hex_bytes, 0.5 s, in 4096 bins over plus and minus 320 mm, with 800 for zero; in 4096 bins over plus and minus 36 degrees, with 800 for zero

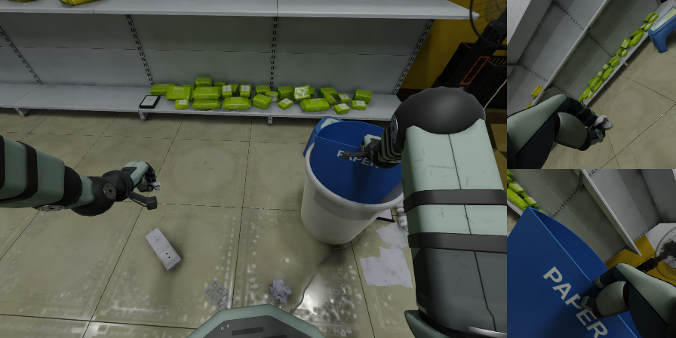R 368 524 540, 8 95 31, 33 -32 89, 0, tips 12 30 104, 18 41 105, 5 41 102, -11 40 102. L -276 465 361, -1 97 25, 3 25 -97, 8, tips 13 -29 104, 17 -50 105, 3 -48 106, -11 -45 103. Base. Head -6 48. Camera 946, 0 75 67, 100 0 0

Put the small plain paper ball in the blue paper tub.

7FA7B78B8800800800FFF800800800800800800800800800800800800800800800800800800EBB800800800800800800800800800800800800800800800800800
